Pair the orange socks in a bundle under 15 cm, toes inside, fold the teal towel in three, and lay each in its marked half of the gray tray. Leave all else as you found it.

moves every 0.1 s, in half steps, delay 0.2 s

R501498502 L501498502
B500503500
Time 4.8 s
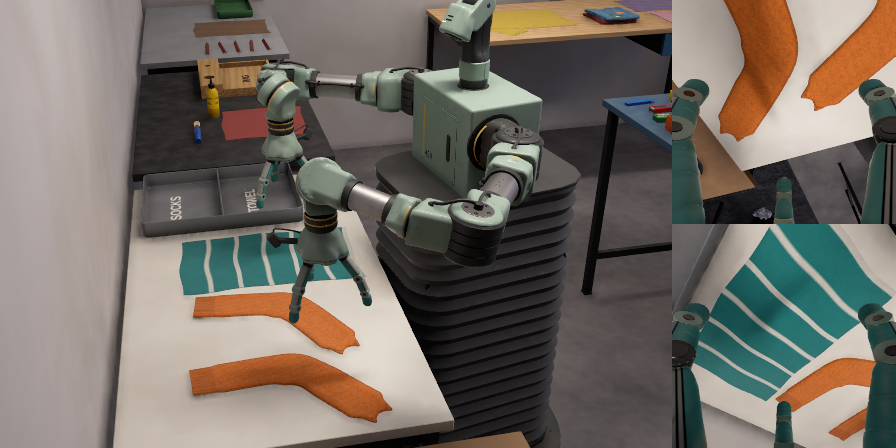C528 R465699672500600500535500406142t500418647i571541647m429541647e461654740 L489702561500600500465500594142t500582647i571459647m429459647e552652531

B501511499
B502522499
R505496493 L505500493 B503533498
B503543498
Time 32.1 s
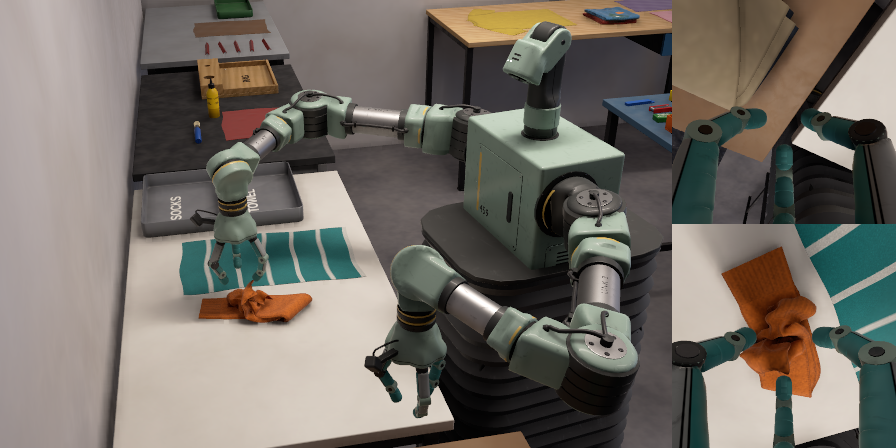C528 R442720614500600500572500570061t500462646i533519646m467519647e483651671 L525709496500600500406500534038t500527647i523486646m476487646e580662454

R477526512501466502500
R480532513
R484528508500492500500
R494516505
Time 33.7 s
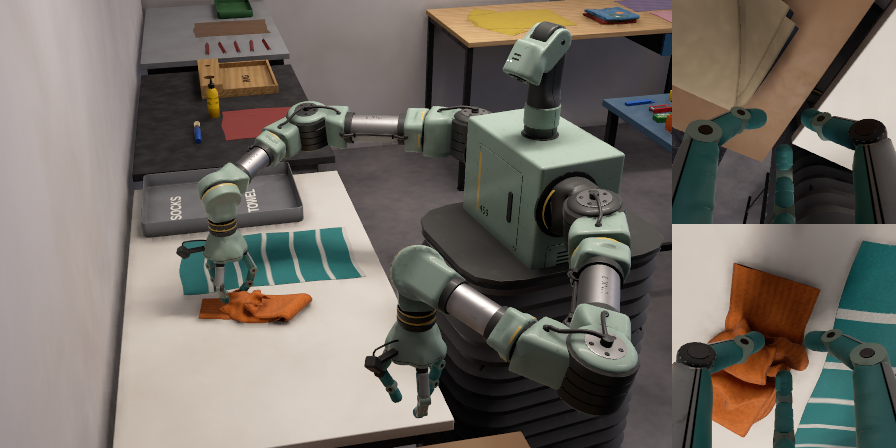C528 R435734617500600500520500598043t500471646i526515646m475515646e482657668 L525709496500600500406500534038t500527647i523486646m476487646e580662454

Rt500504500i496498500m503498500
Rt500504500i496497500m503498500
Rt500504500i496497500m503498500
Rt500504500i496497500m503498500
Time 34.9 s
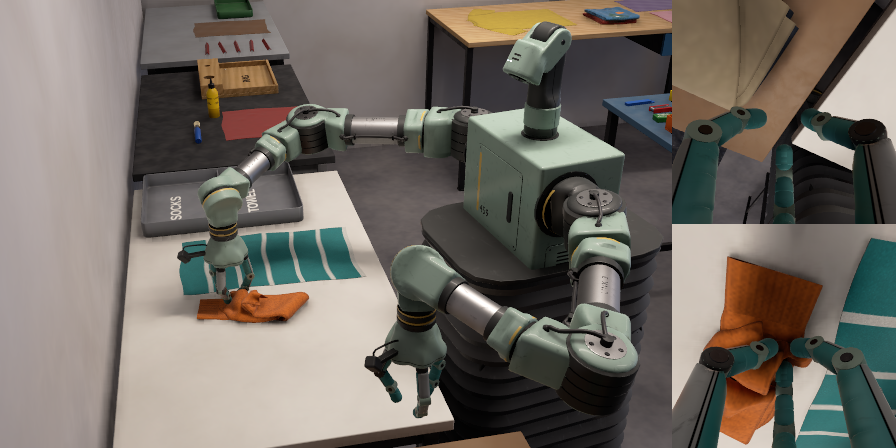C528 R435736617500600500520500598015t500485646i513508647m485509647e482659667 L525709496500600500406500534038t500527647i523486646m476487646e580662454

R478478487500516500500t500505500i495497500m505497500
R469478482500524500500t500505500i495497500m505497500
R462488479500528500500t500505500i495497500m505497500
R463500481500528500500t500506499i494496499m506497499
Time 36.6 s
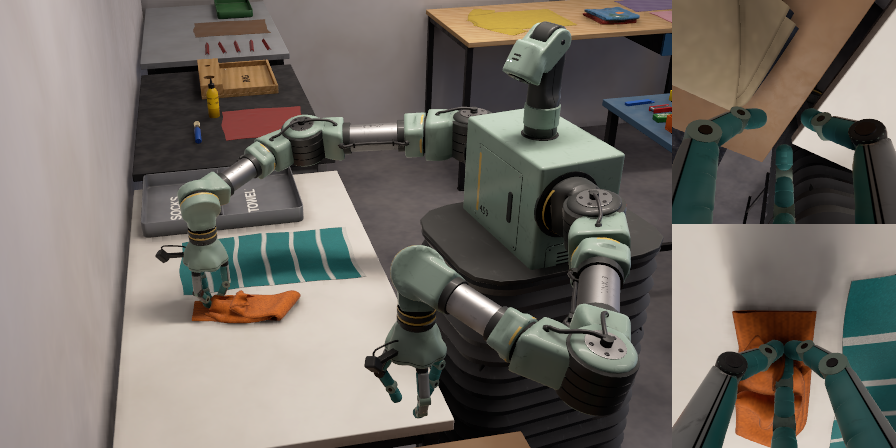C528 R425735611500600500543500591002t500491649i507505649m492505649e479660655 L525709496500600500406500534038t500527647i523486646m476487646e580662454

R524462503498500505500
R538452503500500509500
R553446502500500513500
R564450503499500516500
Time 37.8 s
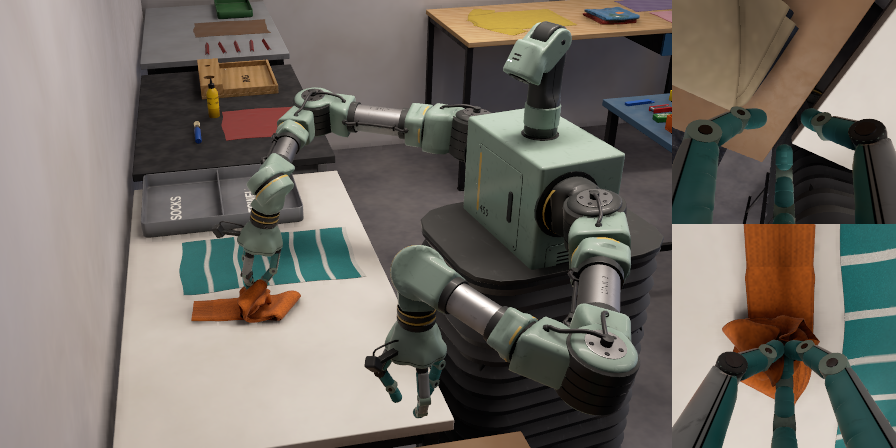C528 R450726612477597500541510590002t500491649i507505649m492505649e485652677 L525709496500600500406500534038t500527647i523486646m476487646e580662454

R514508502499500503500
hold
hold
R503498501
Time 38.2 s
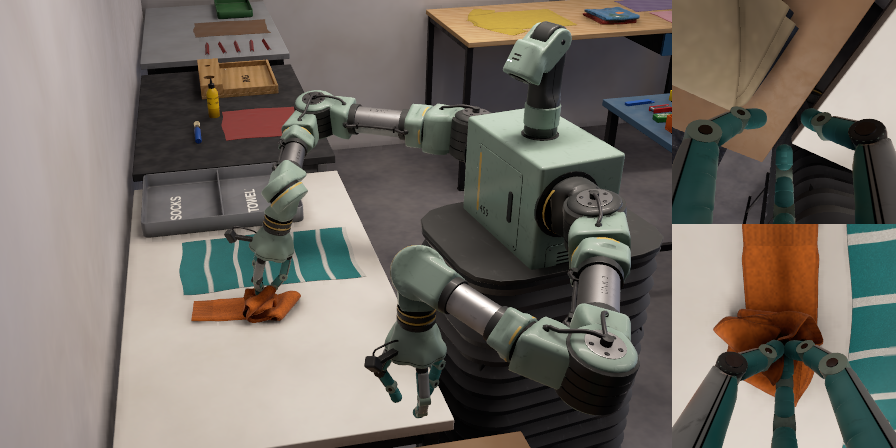C528 R454729612474597499541512590002t500491649i507505649m492505649e486654679 L525709496500600500406500534038t500527647i523486646m476487646e580662454

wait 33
R510500506501500502500
R519502511
R524502517
R524502517499500503500
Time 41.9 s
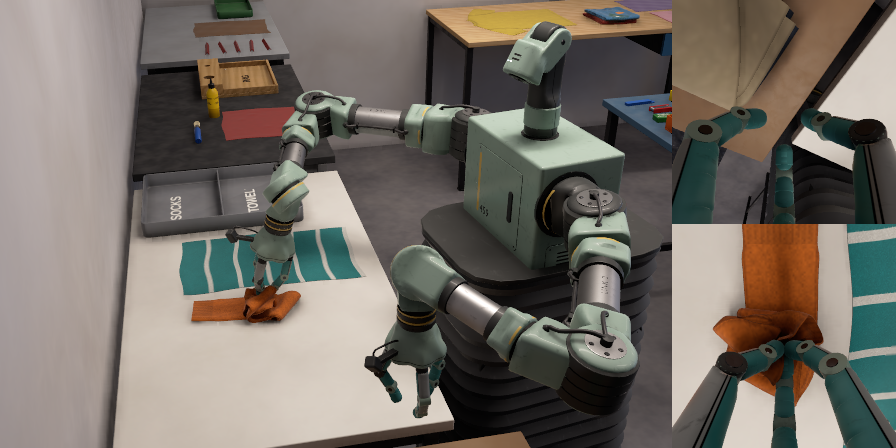C528 R455729612474597499541512590002t500491649i507505649m492505649e486655679 L525709496500600500406500534038t500527647i523486646m476487646e580662454

R518502513
hold
hold
hold
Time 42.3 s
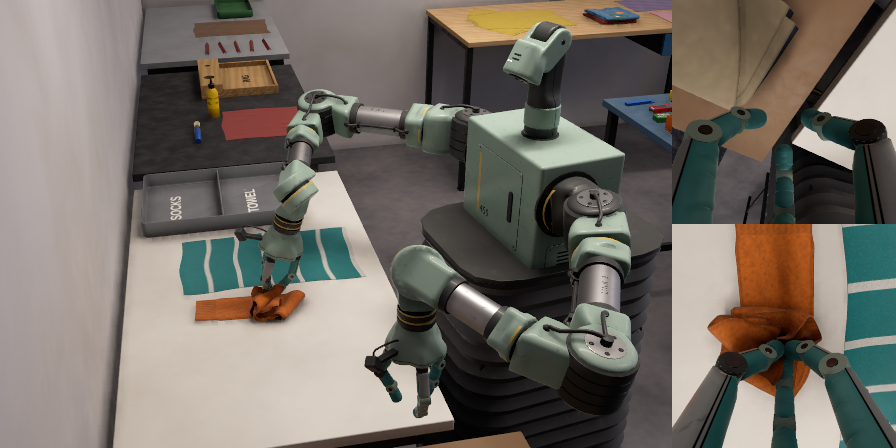C528 R459730615473596499541513590002t500491649i507505649m492505649e487655682 L525709496500600500406500534038t500527647i523486646m476487646e580662454

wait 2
Rt500527482i468481473m530482474
R503496501t500514490i481488485m518489485
R504488500501500497500t500487498i507503496m493503496
R507478501501500493500t500471499i525514498m478512498
R507462501500500487500t500472499i526515499m473515499
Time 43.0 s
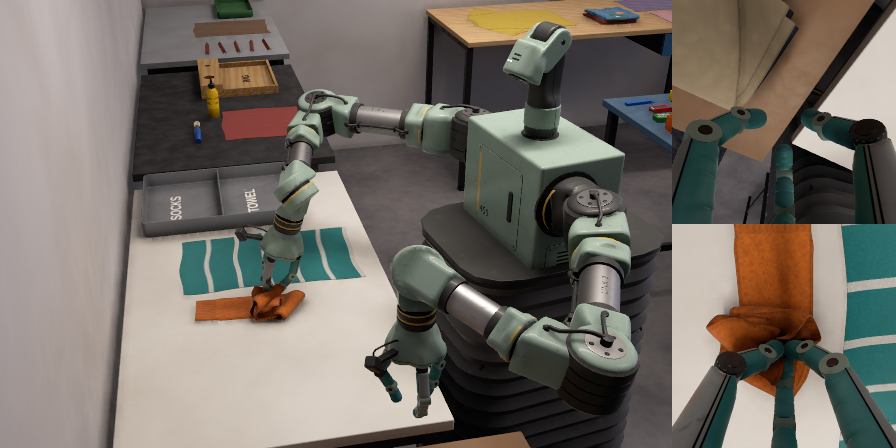C528 R459730615473596499541512590002t500491648i507504648m492505648e487655683 L525709496500600500406500534038t500527647i523486646m476487646e580662454

R505448502500500482500t500477499i526515501m475515501
R488442499500500478500t500490499i513508500m487508500
R467446497502500477500t500496500i505503500m495503500
R432462490501500479500
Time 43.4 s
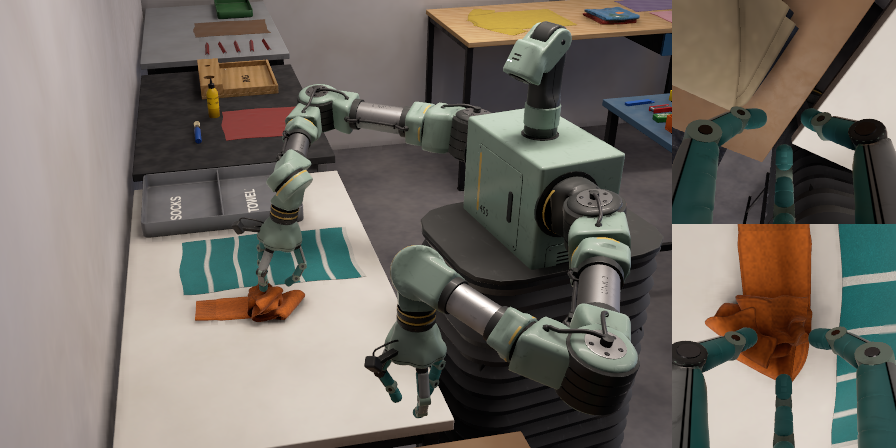C528 R460723615481598499542509590061t500461646i533519646m467519646e487652683 L525709496500600500406500534038t500527647i523486646m476487646e580662454

R402480485501500484500
R382494484500500487500
R377502484499500489500
R383512486500500491500
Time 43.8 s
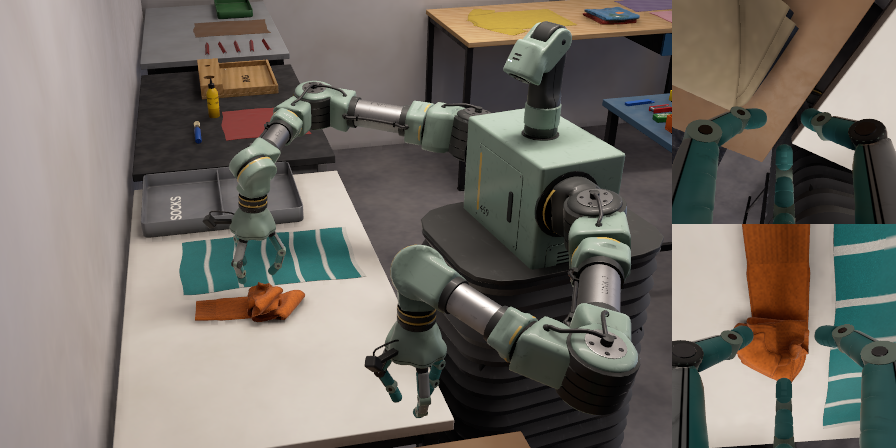C528 R447718613494600500542503591066t500459646i536520646m465520646e485648676 L525709496500600500406500534038t500527647i523486646m476487646e580662454

R397524488
R421540491501500497500
R445552494
R465550498
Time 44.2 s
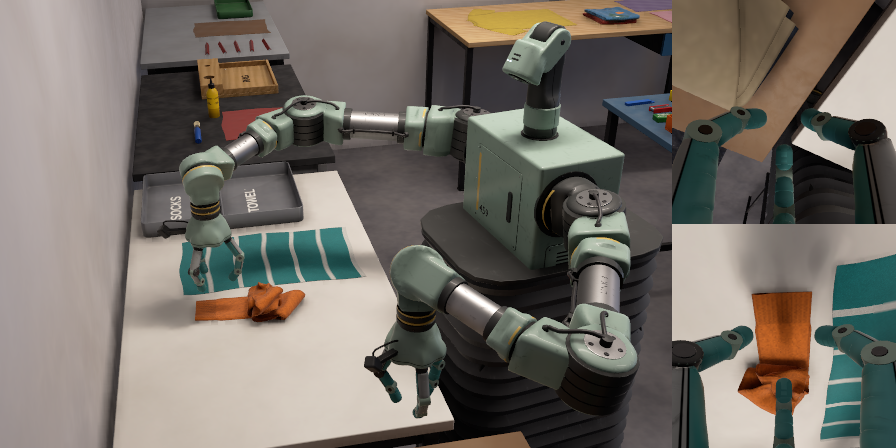C528 R426721610500600500542500591066t500459646i536520646m465520646e480650658 L525709496500600500406500534038t500527647i523486646m476487646e580662454

R480538501
R492520502
hold
hold
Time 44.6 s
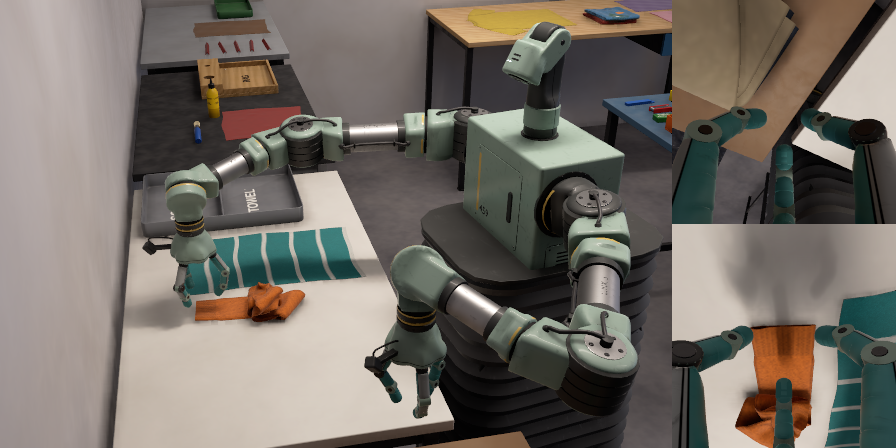C528 R420729609501600500542500591066t500459646i536520646m465520646e479657647 L525709496500600500406500534038t500527647i523486646m476487646e580662454

hold
R504504503499500498500t500504500i497498500m503498500
R505512502500498496500t500505500i496498500m504498500
R509524500501496493500i496498500
R511530499501496493500t500505500i496498500m504498500
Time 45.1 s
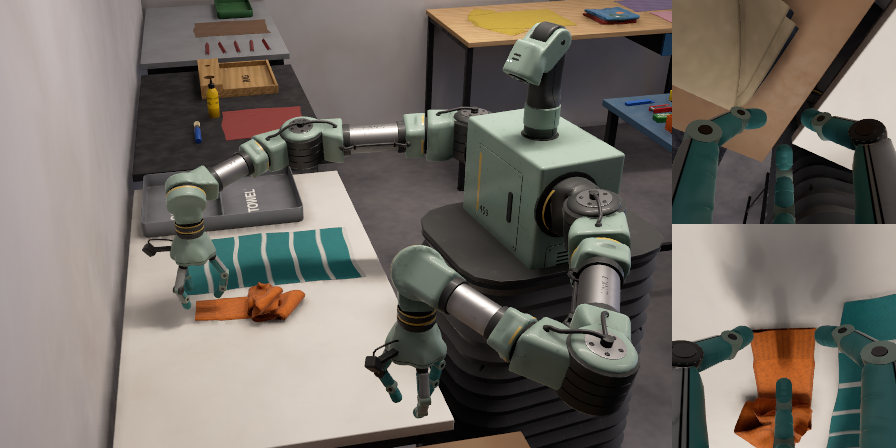C528 R419730609500600500542500591065t500460646i535520646m465520646e479658646 L525709496500600500406500534038t500527647i523486646m476487646e580661454

R511532499t500505500i496498500m504498500
R507528501t500505500i496498500
R505518502t500505500i496498500m503498500
R508510503t500505500i496498500m503498500
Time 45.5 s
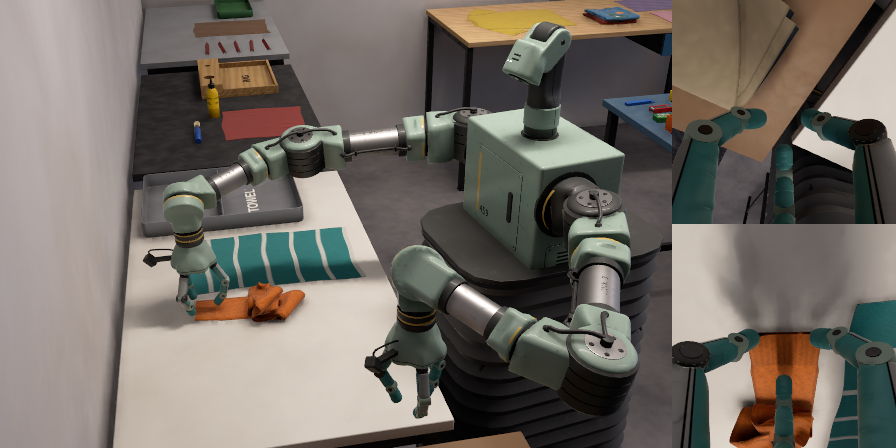C528 R421735609505600500540498591054t500466646i530518646m470518646e479662642 L525709496500600500406500534038t500527647i523486646m476487646e580662454

Rt500505500i496498500m503498500
R510502502t500505500i497498500m503498500
R508502503499500498500t500504500i497498500m503498500
R508502503t500504500m503498500
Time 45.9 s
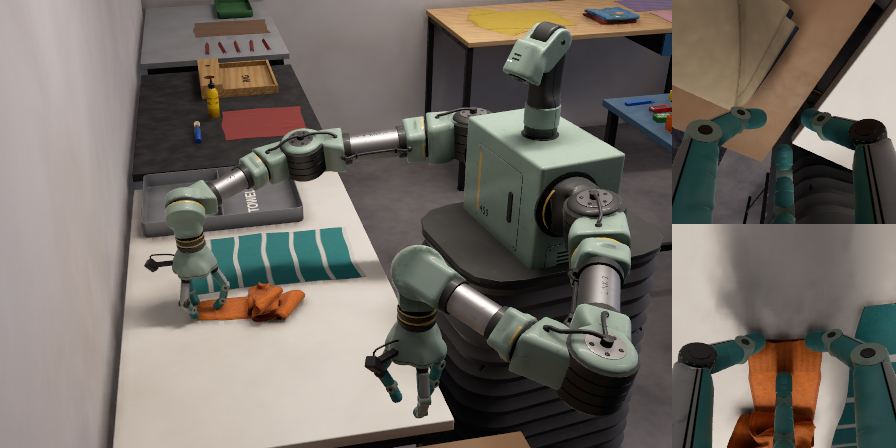C528 R421738609504600501541498591044t500472646i526515646m473515646e479663642 L526709496500600500406500534038t500527647i523486646m476487646e580661454

R509502504t500504500i497498501m503498501
R511502503t500504500m503498500
Rt500504500i498498501m504498500
R508502503t500504500i497498501m504498500
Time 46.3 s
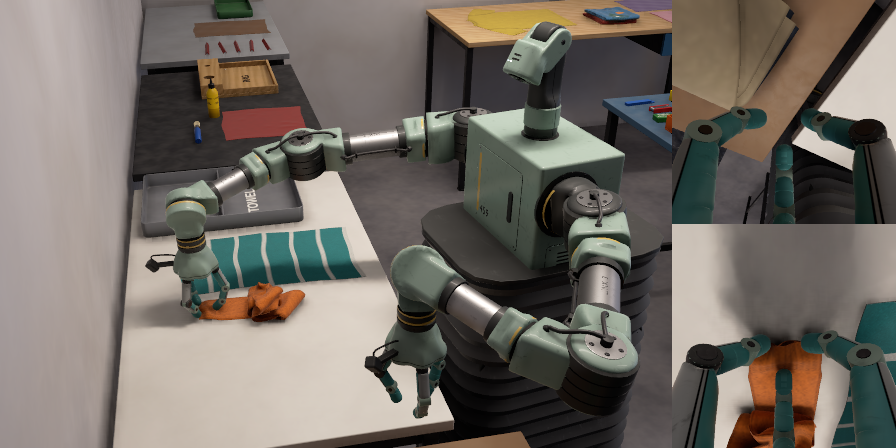C528 R422738609505600500541498591035t500477646i523513646m476514646e479663643 L525709496500600500406500534038t500527647i523486646m476487646e580662454

R508502503t500504500m504498500
R510500502t500504500i497499501m504498500
R513494504500500500500t500504500i497498501m504498500
R518482504t500504500i497498501m504497500
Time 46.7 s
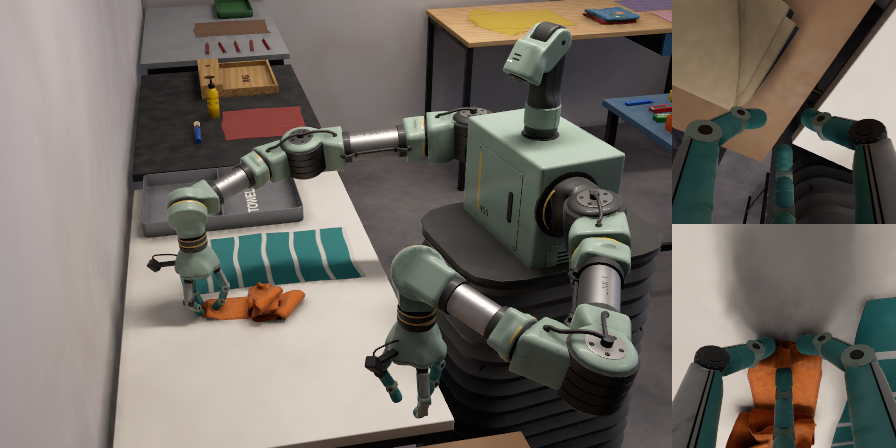C528 R422738609505600500541498591026t500482646i519511646m480511647e479663644 L525709496500600500406500534038t500527647i523486646m476487646e580662454

R528460506500500504500t500504500i496498500m504497500
R536438509499500507500t500504500i495498500m504497500
R538432508497500508500t500504500i495497500m505498500 L503496501
R533444508498500505500t500504500i496498500m505498500
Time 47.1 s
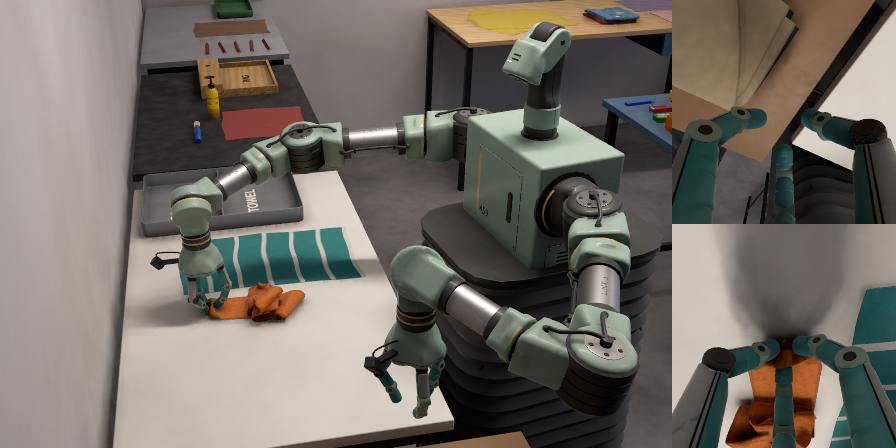C528 R425734609503600501540498591015t500488646i515508647m485508647e479658653 L525709496500600500406500534038t500527647i523486646m476487646e580662454

R521466505t500504500i495497500m505498500
R510484502t500504501i495497500m505497500
Rt500505500i495497499m505497499
Rt500506499i494496499m506496499
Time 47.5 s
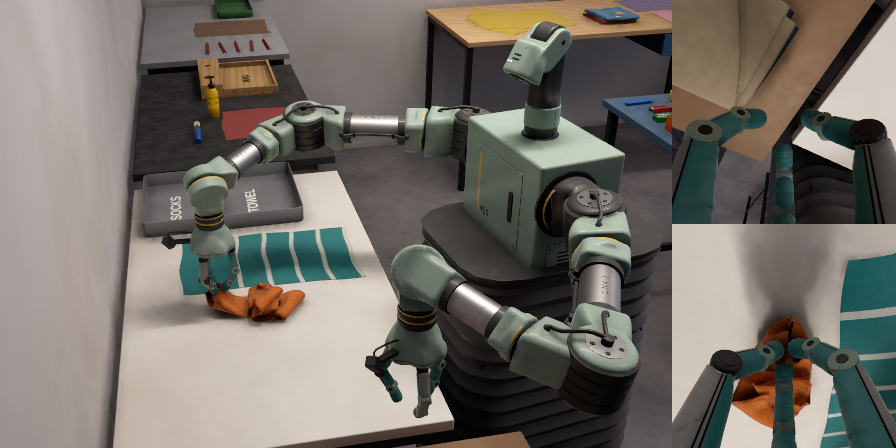C528 R430725610500600500540500591007t500492647i511506647m489507647e480653659 L526709496500600500406500534038t500527647i523486646m476487646e580661453

Rt500508499i493496499m507496499
Rt500503498i495496498
Rt500510495i489493493m511493493
Rt500520489i477486484m523486484
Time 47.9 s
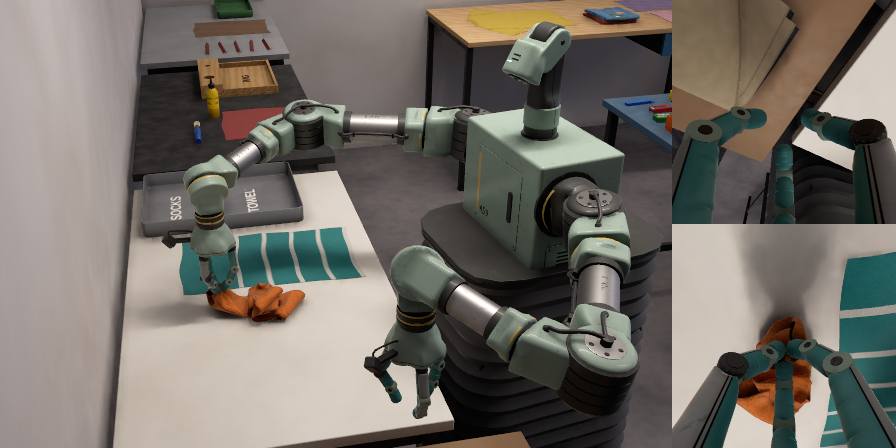C528 R430725610500600500541500591004t500493649i509506649m490506649e480653659 L525709496500600500406500534038t500527647i523486646m476487646e580661454

R514490502500500504500t500528483i469481475m531482475
R530482502500500509500t500528482i468480474m532481473
R557468502499500516500
R581458501499500521500i469480474
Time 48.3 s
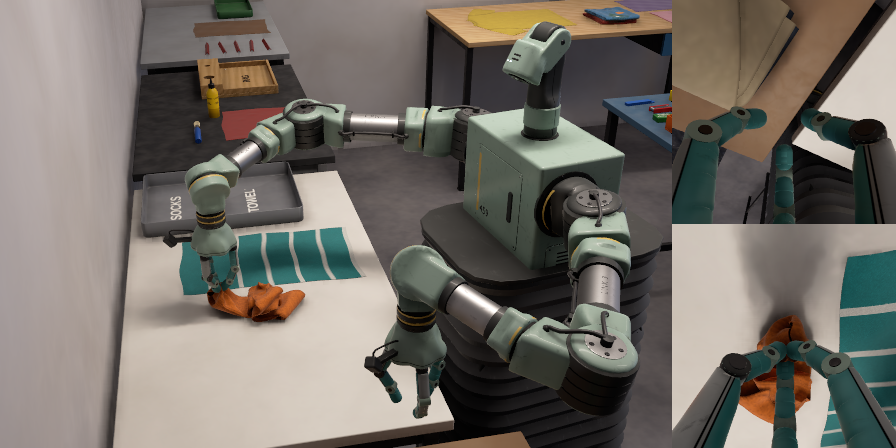C528 R431724610499600500540500591001t500495648i507507648m492506649e480653660 L525709496500600500406500534038t500527647i523486646m476487646e580661453

R599460501499500525500
R609476503498500526500
R610498504499500525500
R607512503498500523500
